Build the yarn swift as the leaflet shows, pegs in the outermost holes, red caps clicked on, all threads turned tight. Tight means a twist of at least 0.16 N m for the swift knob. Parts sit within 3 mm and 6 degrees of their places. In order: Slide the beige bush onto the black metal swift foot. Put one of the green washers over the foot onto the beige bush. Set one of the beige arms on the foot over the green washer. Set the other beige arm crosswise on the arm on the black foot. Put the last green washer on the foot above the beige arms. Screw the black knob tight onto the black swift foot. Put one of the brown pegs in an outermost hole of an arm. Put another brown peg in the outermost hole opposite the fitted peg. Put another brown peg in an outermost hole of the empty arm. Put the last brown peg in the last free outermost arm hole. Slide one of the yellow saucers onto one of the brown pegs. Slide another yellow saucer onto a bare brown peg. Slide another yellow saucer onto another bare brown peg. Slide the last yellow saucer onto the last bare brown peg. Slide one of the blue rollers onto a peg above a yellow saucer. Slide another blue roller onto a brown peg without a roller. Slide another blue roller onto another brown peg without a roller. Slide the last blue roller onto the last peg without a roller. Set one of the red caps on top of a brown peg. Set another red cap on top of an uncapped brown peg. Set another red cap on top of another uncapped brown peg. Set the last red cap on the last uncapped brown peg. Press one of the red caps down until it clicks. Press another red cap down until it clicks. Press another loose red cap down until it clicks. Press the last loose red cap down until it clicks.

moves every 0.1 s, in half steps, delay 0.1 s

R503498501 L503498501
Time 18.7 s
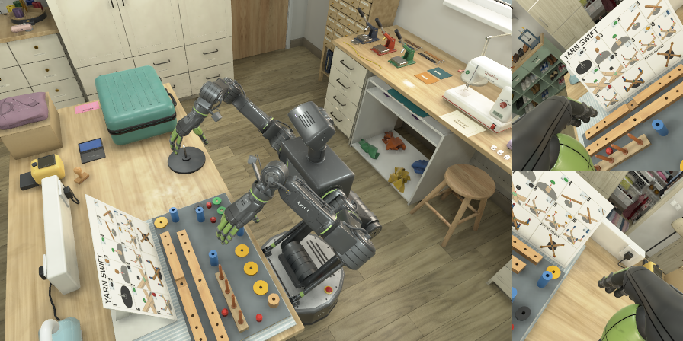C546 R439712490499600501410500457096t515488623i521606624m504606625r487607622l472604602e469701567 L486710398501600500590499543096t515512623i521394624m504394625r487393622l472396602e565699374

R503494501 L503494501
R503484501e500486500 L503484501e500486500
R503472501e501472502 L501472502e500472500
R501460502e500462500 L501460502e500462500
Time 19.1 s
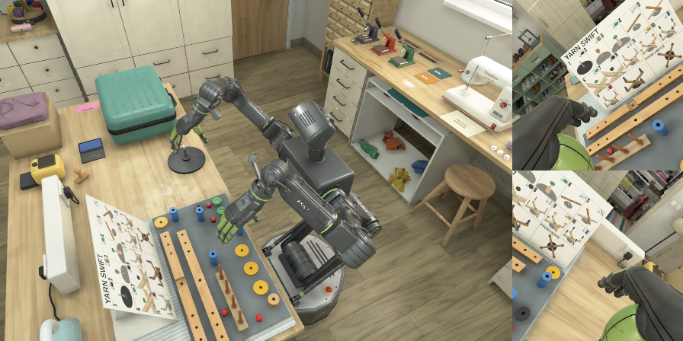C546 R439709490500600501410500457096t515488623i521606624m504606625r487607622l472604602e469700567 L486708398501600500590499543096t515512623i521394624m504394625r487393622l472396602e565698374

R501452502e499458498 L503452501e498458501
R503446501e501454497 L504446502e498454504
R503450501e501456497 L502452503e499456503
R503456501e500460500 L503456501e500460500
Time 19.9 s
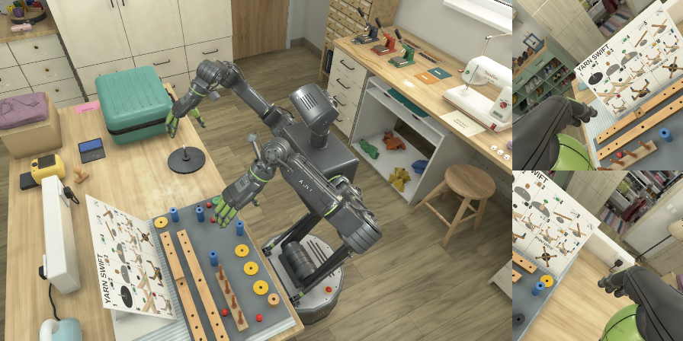C546 R439689490500600501410500457096t515488623i521606624m504606625r487607622l472604602e470680567 L486687398501600500590499543096t515512623i521394624m504394625r487393622l472396602e565677375

R501456502e500460500 L503458501e500460500
R503460501e500460500 L503458501e500460500
R503462501e500462500 L501460502e499462498
R503458501e500460500 L502460503e499460498
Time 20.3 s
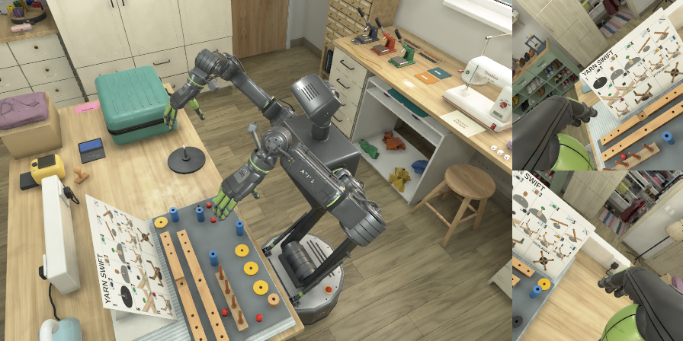C546 R439680490500600501410500457096t515488623i521606624m504606625r487607622l472604602e470671567 L486679398501600500590499543096t515512623i521394624m504394625r487393622l472396602e565668375

R503458501e498460501 L504460502e499460498
R503466501e498464504 L503466501e502462496
R503480501e498476504 L503480501e502474496
hold
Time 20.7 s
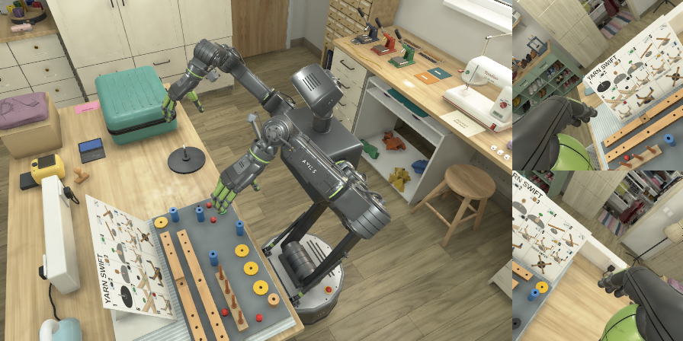C546 R439674490499600501410500457096t515488623i521606624m504606625r487607622l472604602e469663567 L486672398501600500590499543096t515512623i521394624m504394625r487393622l472396602e566661374

hold
L503496501
hold
hold
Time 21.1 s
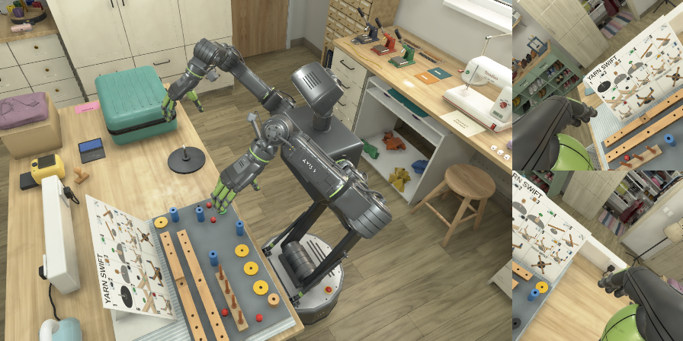C546 R439674490499600501410500457096t515488623i521606624m504606625r487607622l472604602e469663567 L486672398501600500590499543096t515512623i521394624m504394625r487393622l472396602e566661374

B499502503
B497511514
B493524531
R511494491 B489534543
